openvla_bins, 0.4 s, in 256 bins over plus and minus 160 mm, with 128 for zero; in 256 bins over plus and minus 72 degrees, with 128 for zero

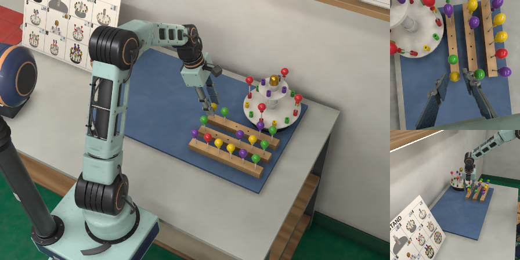R 54 -82 1738, 31 66 68, -35 75 -57, 39. Base. Camera 1421, -6 -62 -78

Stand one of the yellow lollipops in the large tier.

128 128 128 128 128 128 38 128 128 128
